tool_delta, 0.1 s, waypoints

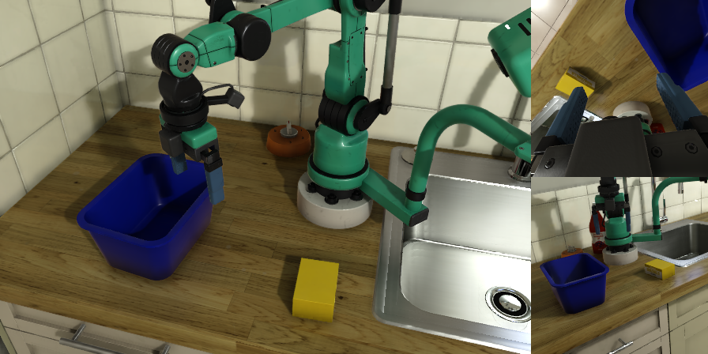R -92 380 529, 5 100 8, -66 -3 75, 76. Camera 587, 0 58 81, 100 0 0

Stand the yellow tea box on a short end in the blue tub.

R481445543495487476500
